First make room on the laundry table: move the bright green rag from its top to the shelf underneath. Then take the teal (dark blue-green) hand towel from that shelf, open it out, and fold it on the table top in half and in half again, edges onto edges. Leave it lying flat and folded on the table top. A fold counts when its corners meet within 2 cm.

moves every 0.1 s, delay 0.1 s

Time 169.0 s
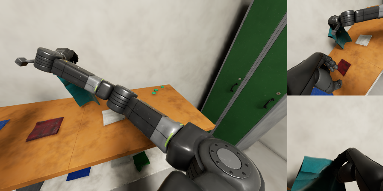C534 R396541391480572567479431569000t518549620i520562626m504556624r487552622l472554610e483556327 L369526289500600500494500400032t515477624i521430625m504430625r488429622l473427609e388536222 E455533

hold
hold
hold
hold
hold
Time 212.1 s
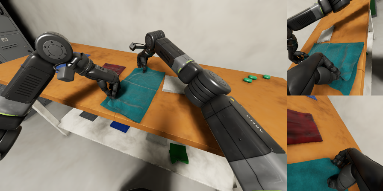C544 R502577395500600500460500592047t515516624i521578625m504579625r488579622l472581609e552546307 L472571323500600500409500459000t512458625i522451625m503448626r487454622l473451609e403568274 E490530

R500486498i500501500
R500488498m500499500
R501494498
hold
hold
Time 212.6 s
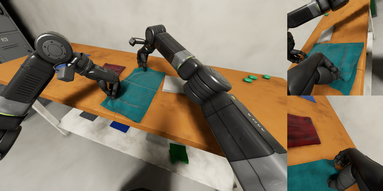C544 R502572395500600500460500592047t515516624i521578625m504578625r488579622l472581609e550542307 L472571323500600500409500459000t512458625i522451625m503448626r487454622l473451609e403568274 E490530

R497499494500493500500t500505501i500495500m500495500r500495500l500495500
R494499490500487500500
R493500489500484500500i500495500m500495500r500495500l500495500
R493500489500483501500t500505500i500495500m500495500r500495500l500495500
R493500489500484501500t500503499i500498500m500499500
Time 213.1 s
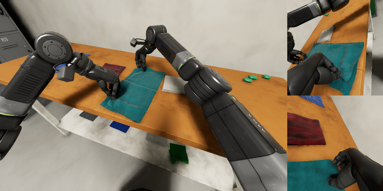C544 R500573393500600500447500585038t515520625i521574625m504573625r488574622l472576609e551544307 L472571323500600500409500459000t512458625i522451625m503448626r487454622l473451609e403568274 E490530

R493500488500484500500t501514497i500493499m500497499
R493499488500484500500t500503500i500498500m500499500
R493500488500484500500t501510498i500494499m500496499
R493503490500485500500t499495501i500501500m500499500
R495507492500489500500
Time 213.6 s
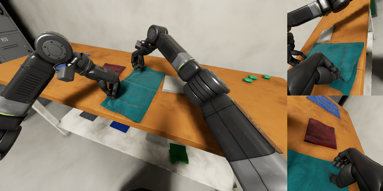C544 R496573387500600500424500565024t516529624i521568625m504569625r488570622l472572609e551545307 L472571323500600500409500459000t512458625i522451625m503448626r487454622l473451609e403568274 E490530

R497509494500494500500m500501501
R500509497
R501505498
hold
hold
